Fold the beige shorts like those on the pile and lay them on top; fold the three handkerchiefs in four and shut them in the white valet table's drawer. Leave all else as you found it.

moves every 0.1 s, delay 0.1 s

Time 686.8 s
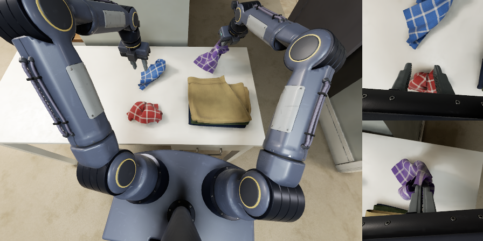C566 R552648418490591541597500524002e574572321 L454648380500600500598500480040e439545317 E509566

hold
hold
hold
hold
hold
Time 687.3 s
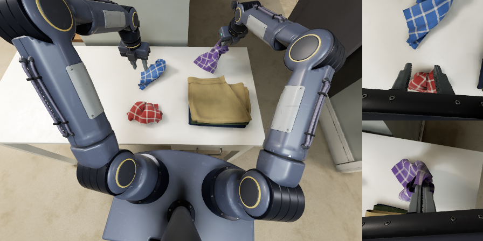C566 R552648418490591541597500524002e574572321 L454648380500600500598500480040e439545317 E509566

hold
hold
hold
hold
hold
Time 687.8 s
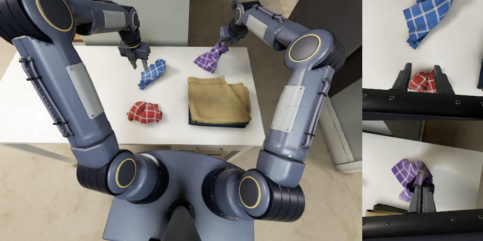C566 R552648418490591541597500524002e574572321 L454648380500600500598500480040e439545317 E509566

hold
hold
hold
R499483499503500500500
R498467500506500501500
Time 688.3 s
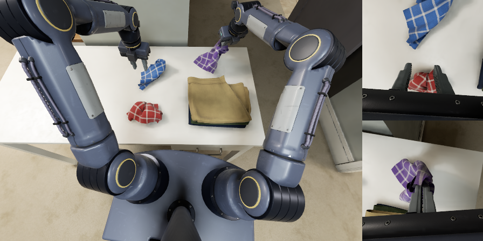C566 R552648418490591541597500524002e574572321 L454648380500600500598500480040e439545317 E509566

R497458500508500502500
R496462499507500502500
R495463500507500502500
R494463500507500502500e504487489
R493464499507500502500
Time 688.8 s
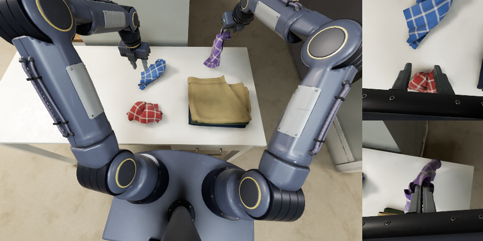C566 R550628419487584553597499525002e576562314 L454648380500600500598500480040e439545317 E509566

R493466498507500502500
R491465499507500502500
R490466499507500502500
R490467498508501502500
R490469498507500502500
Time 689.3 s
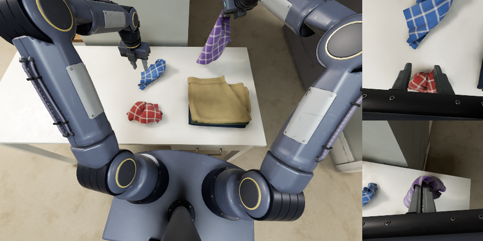C566 R546612419485577562597500525002e576555308 L454648380500600500598500480040e439545317 E509566

R490469497506499502500
R489470497505498501500
R487472494503497501500
R484472492501497500500
R482473490500496500500
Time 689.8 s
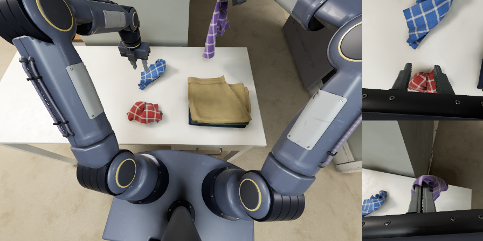C566 R539595417481570568596500527002e575549303 L454648380500600500598500480040e439545317 E509566

R481474488500496500500
R479474486500496500500
R477476484500496500500
R475477483500495500500
R475477482500495500500
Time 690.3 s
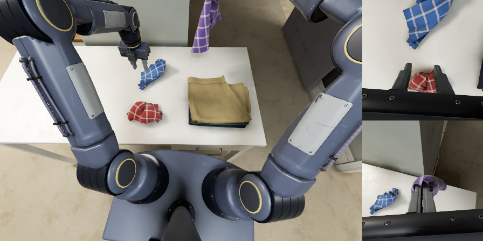C566 R529583412476570567594499534002e572545299 L454648380500600500598500480040e439545317 E509566

R473478482500495500500
R474480482500496500500
R484487489
R495495495
hold
